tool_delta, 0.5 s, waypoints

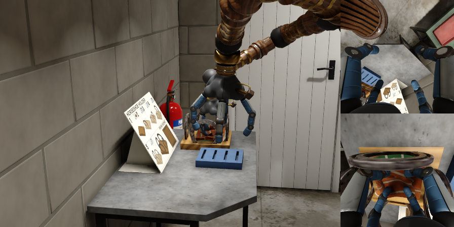R 197 611 1946, 4 99 16, -83 12 -54, 60, tips 0 -40 179, 40 0 179, 0 40 179, -40 0 179. L 154 379 1227, -6 99 10, -21 8 -98, 137, tips 0 79 179, 79 0 179, 0 -78 179, -79 0 178. Base. Camera 682, -1 26 97, 100 3 0

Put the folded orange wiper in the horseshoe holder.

R495499503500500500552t500472500i528500500m500529500r472500500 L500500500500500500501t500500500i500500500m500500500r500500500 B500500500
